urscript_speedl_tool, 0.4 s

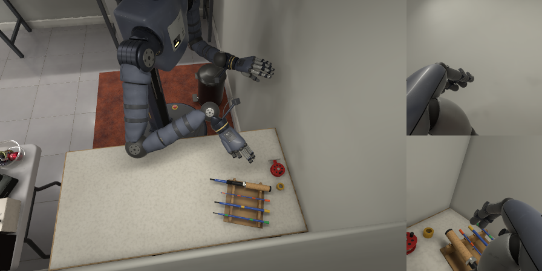R 183 830 342, 47 87 -15, 42 -37 -83, 74, tips 15 2 124, 24 89 125, 6 93 125, -10 40 66, -21 39 59. L 280 770 673, 88 36 -30, -18 85 49, 96, tips 15 12 123, 21 -106 124, 4 -106 125, -13 -107 122, -28 -104 102. Base. Camera 1032, 1 90 44, 100 -2 0

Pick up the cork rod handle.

speedl(in_tool([-0.065, 0.020, 0.082, -0.12, -0.49, 0.50]), a=5) # right
rq_move(129) # right
set_thumb([0.000, 0.018, 0.000]) # right
set_index([-0.001, -0.026, 0.000]) # right
set_middle([0.000, -0.023, 0.000]) # right
set_ring([0.000, 0.000, 0.000]) # right
set_little([0.000, 0.000, 0.000]) # right
speedl(in_tool([0.031, -0.033, 0.083, 0.13, -0.07, -0.14]), a=5) # left
rq_move(0) # left
set_thumb([0.000, 0.000, 0.000]) # left
set_index([0.000, 0.000, 0.000]) # left
set_middle([0.000, 0.000, 0.000]) # left
set_ring([0.000, 0.000, 0.000]) # left
set_little([0.000, 0.000, 0.000]) # left
set_base([0.000, 0.000, 0.000])
